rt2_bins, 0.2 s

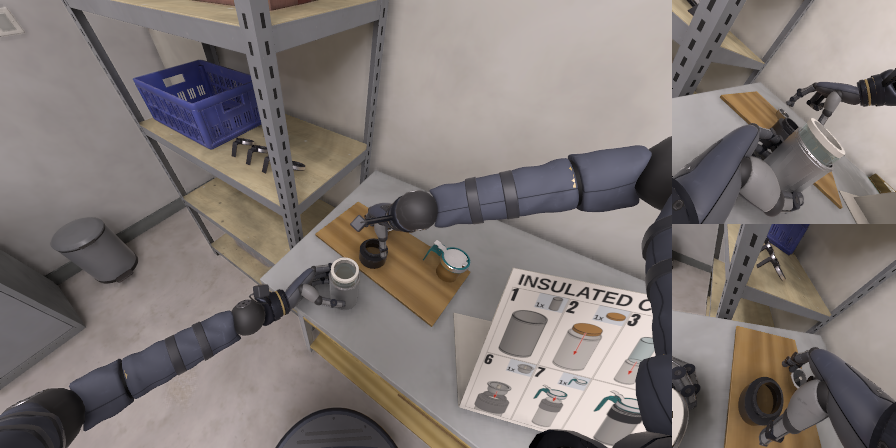R 544 -130 99, 0 0 -100, 98 19 0, 92, tips 15 -7 125, 24 101 126, 6 100 126, -10 40 66, -21 40 59. L 430 -33 50, -16 -97 -19, -99 16 0, 64, tips 15 -8 124, 21 -87 125, 4 -88 125, -12 -87 122, -27 -83 109. Camera 129 -4 617, 67 -3 -74, -5 -100 0

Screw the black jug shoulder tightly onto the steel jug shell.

0 128 128 124 128 129 129 10 128 128 128 128 128 128 128 128 128 128 128 128 128 128 128 129 128 128 128 128 101 125 128 124 127 128 129 128 128 128 128 128 128 128 128 128 128
